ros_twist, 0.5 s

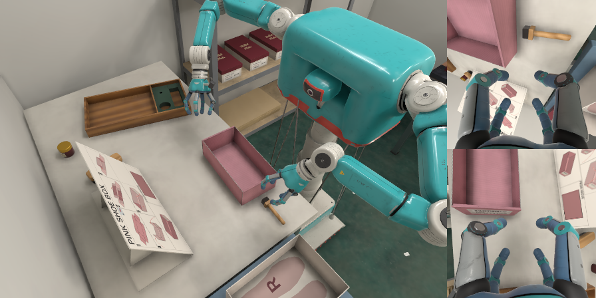R 409 -308 167, 37 46 -81, 71 -70 -8, 67, tips 0 -40 123, 40 0 123, 0 40 123, -39 0 123. L 416 135 163, 43 -36 -83, -61 55 -56, 59, tips 0 36 123, 36 0 123, 0 -36 123, -36 0 123. Base. Camera 829 448 927, -38 -54 -75, -81 58 0

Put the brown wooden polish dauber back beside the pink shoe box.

finished: true
